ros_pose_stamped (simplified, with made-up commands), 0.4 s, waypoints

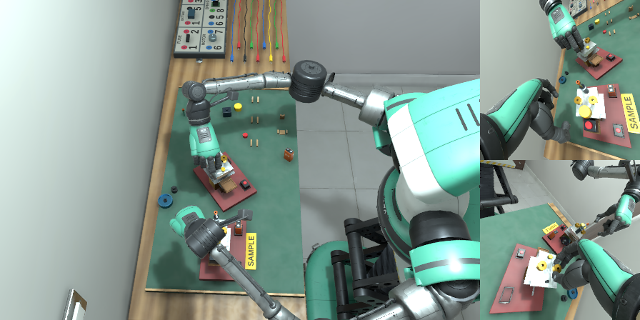R 585 -161 146, 1 0 -100, -29 96 0, 12, tips 15 33 124, 24 60 125, 6 59 125, -10 40 64, -21 39 58. L 606 76 183, 0 0 -100, -50 87 0, 38, tips 15 -10 114, 15 -83 115, 6 -43 74, -10 -41 66, -22 -39 60. Base. Camera 488 522 1157, 2 -57 -82, -100 -2 0
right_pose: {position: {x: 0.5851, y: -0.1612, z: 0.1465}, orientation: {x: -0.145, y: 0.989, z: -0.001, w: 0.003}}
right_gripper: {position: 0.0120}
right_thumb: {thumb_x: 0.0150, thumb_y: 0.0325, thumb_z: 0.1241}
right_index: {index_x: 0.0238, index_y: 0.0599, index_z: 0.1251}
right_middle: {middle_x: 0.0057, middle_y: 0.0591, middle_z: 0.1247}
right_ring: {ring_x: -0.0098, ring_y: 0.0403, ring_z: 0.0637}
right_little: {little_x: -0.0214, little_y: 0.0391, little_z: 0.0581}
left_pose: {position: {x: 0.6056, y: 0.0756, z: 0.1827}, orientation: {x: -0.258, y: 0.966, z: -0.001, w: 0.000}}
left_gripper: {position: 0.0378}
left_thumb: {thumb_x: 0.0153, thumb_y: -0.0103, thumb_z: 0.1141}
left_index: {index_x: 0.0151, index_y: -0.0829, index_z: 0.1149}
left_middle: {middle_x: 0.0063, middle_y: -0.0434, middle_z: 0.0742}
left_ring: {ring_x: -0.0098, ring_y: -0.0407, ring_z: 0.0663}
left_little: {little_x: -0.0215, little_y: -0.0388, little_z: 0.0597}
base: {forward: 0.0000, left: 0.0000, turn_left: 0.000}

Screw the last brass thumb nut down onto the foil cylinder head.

right_pose: {position: {x: 0.5844, y: -0.1613, z: 0.1470}, orientation: {x: 0.246, y: 0.969, z: -0.001, w: 0.005}}
right_gripper: {position: 0.0000}
right_thumb: {thumb_x: 0.0172, thumb_y: 0.0533, thumb_z: 0.1172}
right_index: {index_x: 0.0217, index_y: 0.0497, index_z: 0.1212}
right_middle: {middle_x: 0.0057, middle_y: 0.0501, middle_z: 0.1207}
right_ring: {ring_x: -0.0098, ring_y: 0.0404, ring_z: 0.0607}
right_little: {little_x: -0.0204, little_y: 0.0401, little_z: 0.0551}
left_pose: {position: {x: 0.6053, y: 0.0757, z: 0.1830}, orientation: {x: -0.258, y: 0.966, z: -0.001, w: 0.001}}
left_gripper: {position: 0.0379}
left_index: {index_x: 0.0151, index_y: -0.0825, index_z: 0.1150}
left_middle: {middle_x: 0.0063, middle_y: -0.0436, middle_z: 0.0736}
left_ring: {ring_x: -0.0098, ring_y: -0.0408, ring_z: 0.0663}
left_little: {little_x: -0.0213, little_y: -0.0388, little_z: 0.0597}
base: {forward: 0.0000, left: 0.0001, turn_left: 0.000}
